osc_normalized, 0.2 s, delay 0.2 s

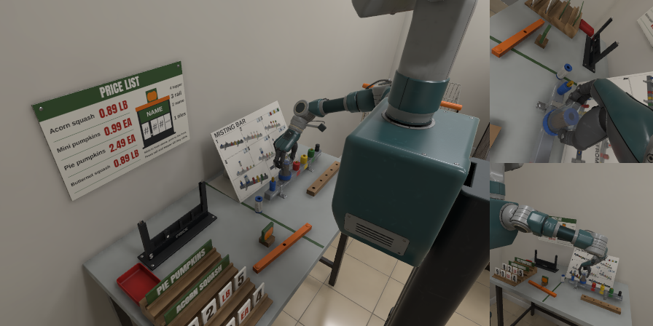R 470 -394 126, 0 0 -100, 21 98 0, 41, tips 15 18 124, 24 74 125, 6 74 126, -10 42 56, -22 42 51. Base. Camera -9 523 833, 49 -66 -57, -80 -60 0

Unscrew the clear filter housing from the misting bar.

[0.005, -0.001, 0.013, 0.012, 0.010, 0.654, 0.45, 0.000, 0.000, 0.000, 0.000, 0.000, 0.000, 0.000, 0.000, 0.000, 0.000, 0.000, 0.000, 0.000, 0.000, 0.000, 0.000, 0.000, 0.000]
